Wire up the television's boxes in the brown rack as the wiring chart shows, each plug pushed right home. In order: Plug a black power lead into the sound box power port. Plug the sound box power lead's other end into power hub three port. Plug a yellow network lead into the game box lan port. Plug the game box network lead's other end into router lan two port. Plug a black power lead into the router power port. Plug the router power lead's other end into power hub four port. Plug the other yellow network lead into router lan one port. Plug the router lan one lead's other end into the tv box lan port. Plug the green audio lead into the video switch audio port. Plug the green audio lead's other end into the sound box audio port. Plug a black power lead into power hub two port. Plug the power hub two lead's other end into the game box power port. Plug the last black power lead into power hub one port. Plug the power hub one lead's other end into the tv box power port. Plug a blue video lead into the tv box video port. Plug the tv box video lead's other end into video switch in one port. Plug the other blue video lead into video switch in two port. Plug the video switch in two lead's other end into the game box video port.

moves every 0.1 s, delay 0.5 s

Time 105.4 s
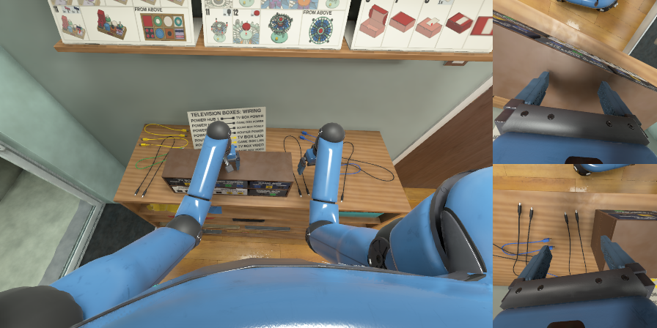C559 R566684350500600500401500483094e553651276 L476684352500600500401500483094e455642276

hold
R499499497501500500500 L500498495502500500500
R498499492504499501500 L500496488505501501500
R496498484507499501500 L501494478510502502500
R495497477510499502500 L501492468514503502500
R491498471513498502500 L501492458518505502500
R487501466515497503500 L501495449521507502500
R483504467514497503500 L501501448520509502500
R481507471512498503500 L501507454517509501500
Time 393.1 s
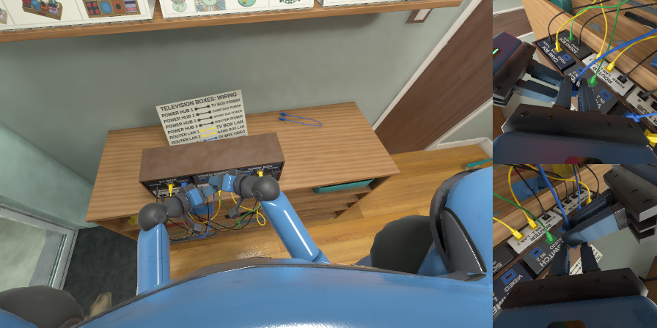C559 R471657324428557540432430478024e556654240 L470663320555557561429570499017e445651207

hold
R509496501501499498497 L500502498499500503500
R519493503502497495500 L499504496498501506500
R527496513504494489507 L497507492496501512500
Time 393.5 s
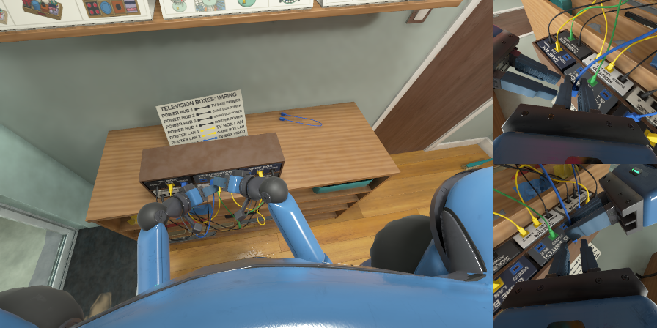C559 R474656323428557540432430478024e557653238 L470663320556557561429570499017e445651208

R533500524506490482500 L494510489494501519500
R540501530507488479500 L488511489493500523500
R547501532507487478500 L484509492493498523500
R551501531507487479500 L484507495493497521500
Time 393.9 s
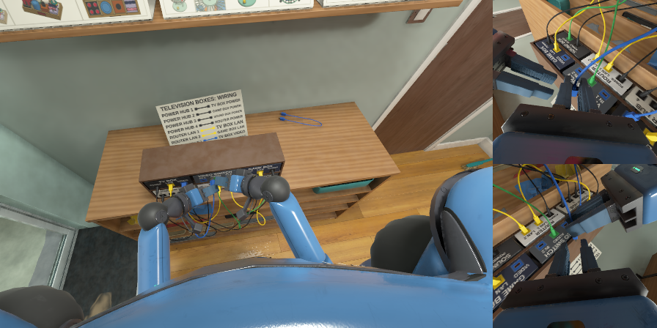C559 R478654324430559540430433475021e556653238 L470664320553560560426567499017e445651208

R553500529508489481500 L486507499494497518500
R555501526508490483500 L489509502495497516500
R556502524508491483500 L491510504495498514500
R555502521508492484500 L493510507495498513500
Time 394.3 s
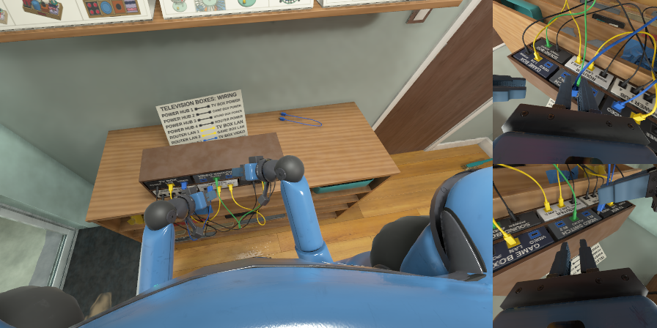C559 R495654335442574535420458456021e549654250 L465669315531579553409541493017e441652209

R553502517507493485500 L494512511495498512500
R544502512505494488500 L495517516496498509500
R532501508503495491500 L495520520498499506500
R518500504 L495519519499500504500
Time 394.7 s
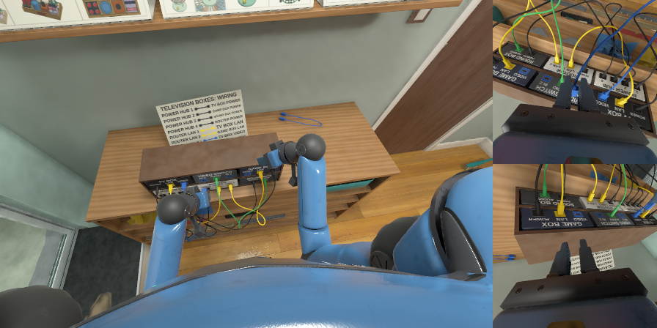C559 R519655347457582537421485440021e548654261 L460672316508588547402516487017e440653216

L496515515
L498508508
R499500500500500499500
L500500500
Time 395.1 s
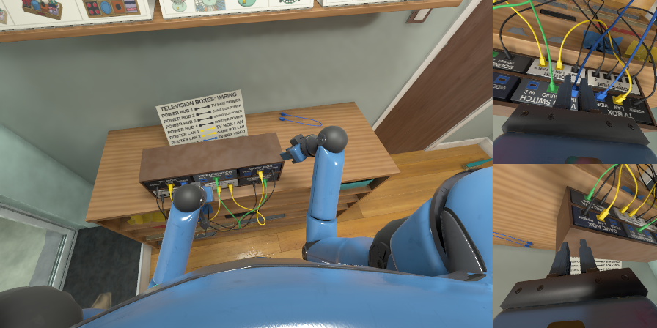C559 R537655352467586539427503432021e550653265 L457680322494591542401501484017e441654225

hold
hold
hold
R500499500 L500499502
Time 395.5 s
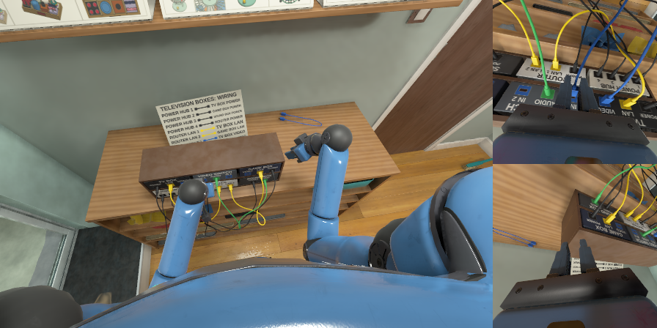C559 R539656353469586539427505432021e551653266 L456684327493591542401500484017e442654228

L499499504500499500500
L499499505
L499500504
L499500504
L499499505
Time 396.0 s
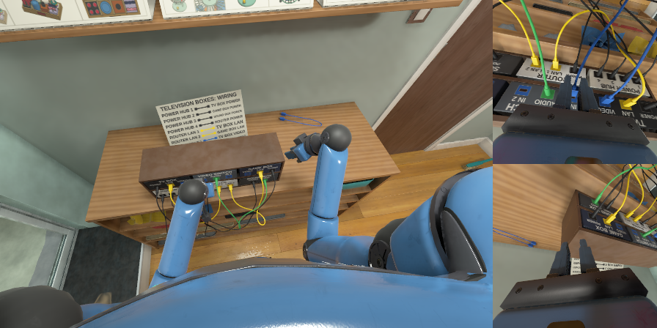C559 R539655353469587539427505432021e551653266 L456684327493591542401500484017e442654228

L499499506
L499500507
L499500508
L499500508
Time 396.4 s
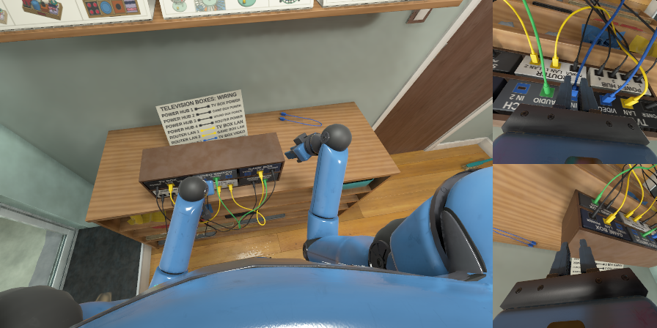C559 R539655353469587539427505432021e551653266 L456684329493591541401500483017e442654230

L499500507
hold
hold
hold
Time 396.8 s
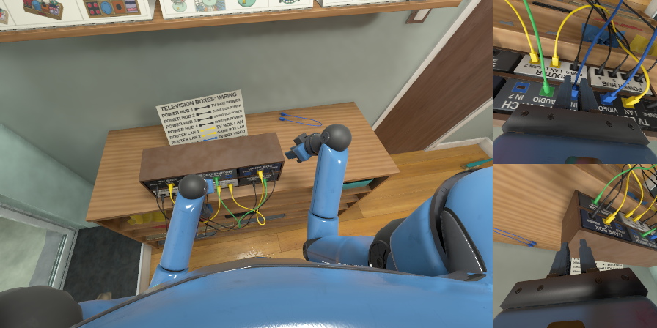C559 R539655353469586539427505432021e551653267 L456684330493591541401500483017e443654232

hold
L500500502502500500515
L501499500502500500513
L501499499
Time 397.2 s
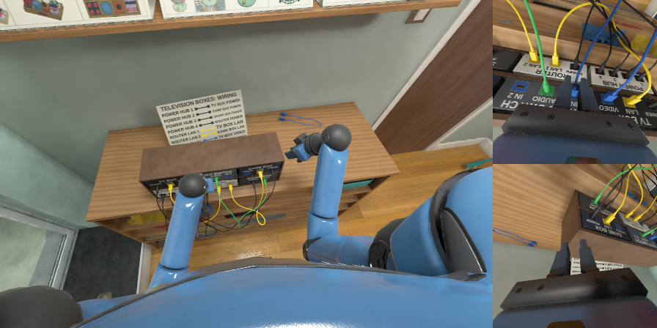C559 R539655353469586539427505432021e551653267 L456684331493591541401500483017e443654233

L501499499
L501500498500500500500
L501498497
L502490494
L502480491
L505468489501501498500
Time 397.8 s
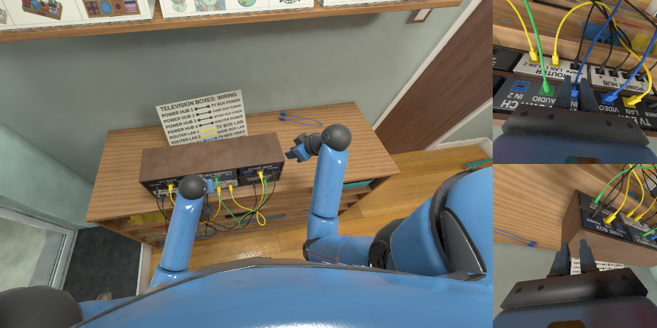C559 R539655352469587539427505432021e551653266 L456684330493591542401500483030e443654231

L508458490503501497500
L514454501505502496500
L520457515506503494500
L523468525505503494500
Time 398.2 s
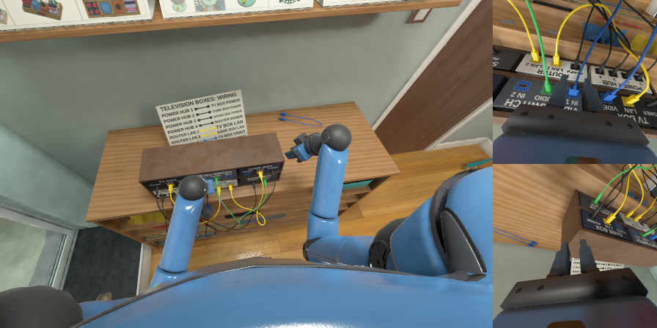C559 R539655353469587539427505432021e551653266 L456681328493590542401500483030e443654230

L523481529504502495500
L520489525503502496500
L515492518
L508496509501501499500
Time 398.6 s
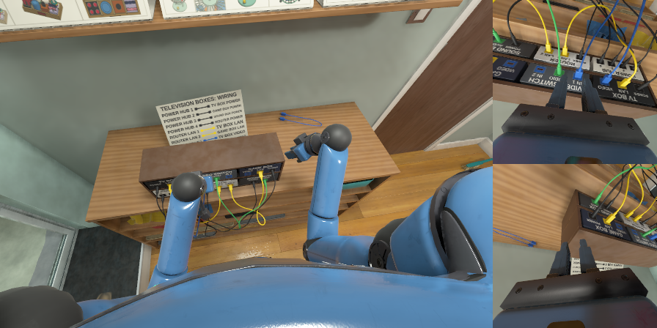C559 R539655353469587539427505432021e551653267 L461663327499588547401506486030e444654237

hold
hold
hold
hold
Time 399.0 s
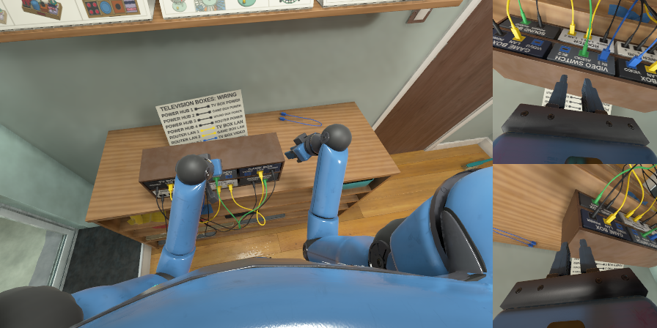C559 R539655352469587539427505432021e551653266 L470655338506585552401513490030e448653247

B501495503
B502487508
B503478513
L503499501500500500500 B504470518
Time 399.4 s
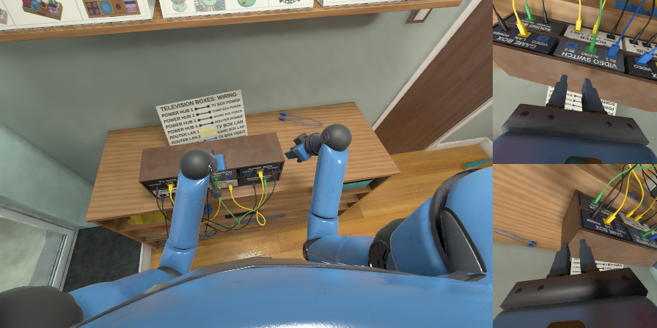C559 R539655353469587539427505432021e551653266 L472654339507585552401514490030e448653248

B506462523
B507455527
B508449530
B508445533
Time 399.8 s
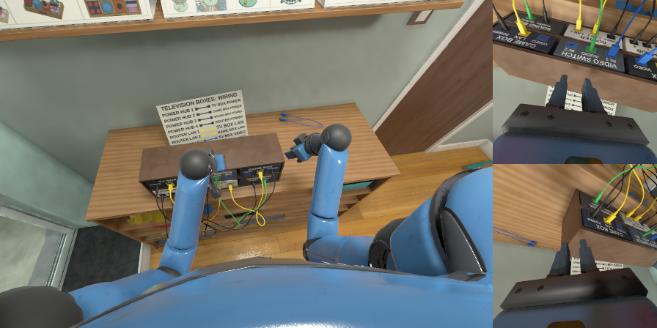C559 R540655353469587539427505432021e553653267 L472654339507585552402514490030e451653249

B509442536
B510440537
B510439537
B510440536
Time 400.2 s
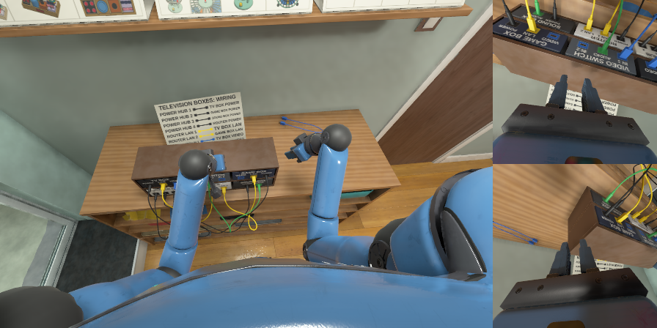C559 R539655353469587539427505432021e553653268 L472654339507585552402515490030e451653249

B510442535
B509446533
B508450530
B506457526
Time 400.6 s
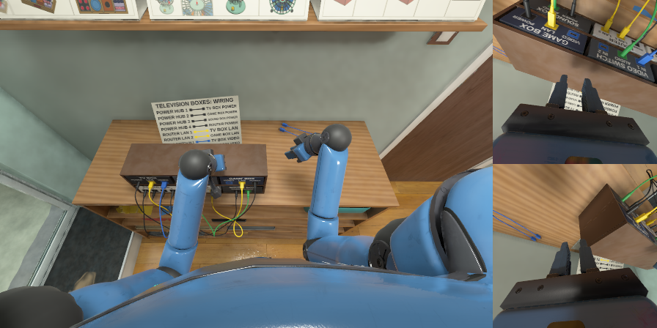C559 R539655353469587539427505432021e553653268 L472654339507585552402514490030e451653249

B505464522
B504472517
L498500499 B503480512
B501489507
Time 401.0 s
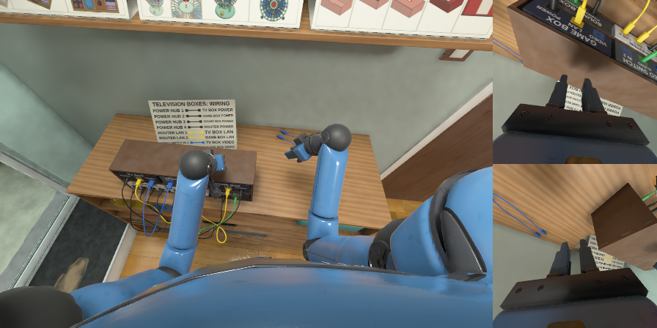C559 R539656353469587539427505432021e552653267 L471654339507585552401514490030e450653248

hold
hold
hold
hold
